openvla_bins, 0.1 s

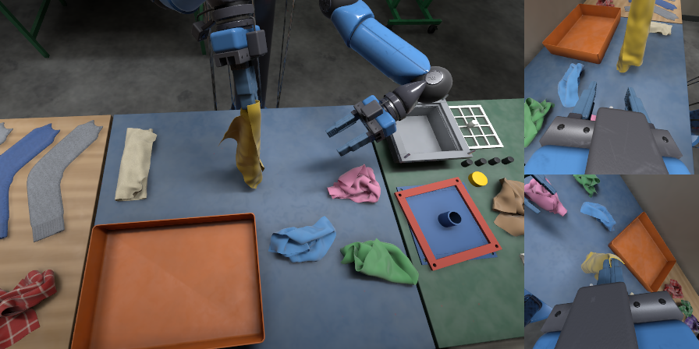R -24 -142 458, 16 84 51, -40 53 -74, 3. L 187 -84 586, -80 49 33, -28 -81 52, 53. Base. Camera 704, 6 -39 -92

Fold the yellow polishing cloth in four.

119 130 122 126 114 128 0 120 129 129 131 123 133 142 128 128 128
